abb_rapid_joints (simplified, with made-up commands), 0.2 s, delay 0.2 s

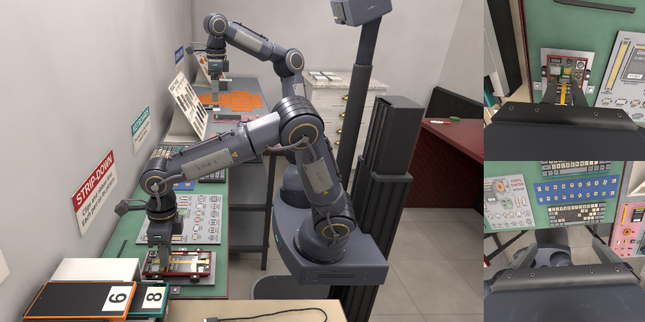R joints -12 11 16 63 -23 114 20, 395 -206 325, 0 0 -100, 0 -100 0, 110. L joints -4 26 -14 85 -15 67 -3, 499 307 48, 0 0 -100, -1 -100 0, 28. Torso joints 373. Base. Camera 355 907 604, -5 -90 -44, -100 4 3
T_ROB_R: MoveAbsJ [-12.0,11.4,15.9,62.5,-22.9,114.4,19.8], v10, fine, tool0;
T_ROB_R: g_MoveTo 110.0;
T_ROB_L: MoveAbsJ [-4.5,26.3,-14.1,84.8,-14.7,67.2,-3.2], v10, fine, tool0;
T_ROB_L: g_MoveTo 27.7;
Set_torso [372.6];
Set_base [0.0,0.0,0.0];

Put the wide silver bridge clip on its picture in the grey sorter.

T_ROB_L: MoveAbsJ [-4.5,26.3,-14.2,85.5,-14.8,66.5,-3.1], v20, fine, tool0;
Set_base [-0.1,0.1,0.0];
